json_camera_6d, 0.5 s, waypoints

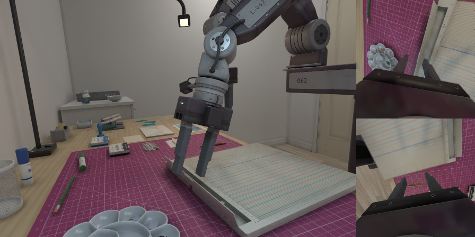R 128 -11 646, 5 98 18, -92 12 -37, 60. L 24 106 434, -25 97 3, 87 21 44, 48. Camera 245, -5 -98 -18
{"right": {"position": [0.128, -0.011, 0.646], "rotation": [0.382, 0.146, -0.913, -0.923, 0.119, -0.367], "gripper": 0.060}, "left": {"position": [0.024, 0.106, 0.434], "rotation": [-0.422, -0.139, 0.896, 0.873, 0.206, 0.443], "gripper": 0.048}}

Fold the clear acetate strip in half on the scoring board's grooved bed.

{"right": {"position": [0.129, -0.011, 0.645], "rotation": [0.382, 0.146, -0.913, -0.923, 0.117, -0.367], "gripper": 0.060}, "left": {"position": [0.104, 0.033, 0.391], "rotation": [-0.422, -0.137, 0.896, 0.874, 0.202, 0.442], "gripper": 0.060}}
